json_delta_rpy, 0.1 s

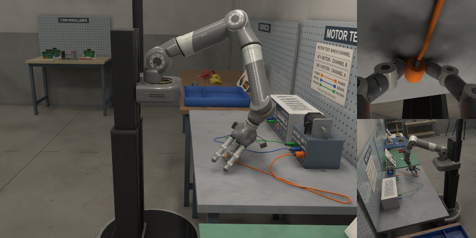R 395 -195 25, -40 23 -89, -49 -87 -1, 25, tips 0 -27 176, 30 124 157, 0 22 178, -30 125 156. Base. Camera 206 -1587 625, -3 95 -30, 100 4 1

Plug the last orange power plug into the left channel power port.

{"arm": {"grip": 0.04, "thumb": {"thumb_x": 0.0, "thumb_y": 8.6, "thumb_z": -4.3}, "index": {"index_x": 0.0, "index_y": -2.1, "index_z": 1.7}, "middle": {"middle_x": 0.0, "middle_y": -11.6, "middle_z": -7.4}, "ring": {"ring_x": 0.0, "ring_y": -2.2, "ring_z": 1.8}}}
